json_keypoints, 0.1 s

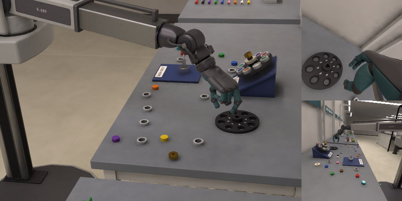R 870 -287 91, -1 -1 -100, 92 -40 0, 42, tips 15 19 122, 24 76 123, 6 76 123, -9 31 78, -18 32 70. Base. Camera 976 -1687 831, -21 87 -45, 98 21 -7
{"arm": {"points": [871.1, -286.3, 211.2, 841.5, -274.6, 91.4, 898.7, -299.8, 91.1], "thumb": [15.1, 18.6, 121.6], "index": [23.6, 76.0, 122.9], "middle": [6.0, 76.2, 122.7], "ring": [-8.5, 31.4, 78.0], "little": [-18.2, 32.0, 70.3]}, "base": [0.0, 0.0, 0.000]}

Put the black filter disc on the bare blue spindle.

{"arm": {"points": [890.9, -244.4, 192.1, 861.2, -231.2, 72.3, 919.0, -257.3, 71.9], "thumb": [15.2, 18.3, 121.6], "ring": [-8.6, 31.3, 77.1], "little": [-18.2, 32.4, 71.1]}, "base": [0.1, -0.2, 0.000]}
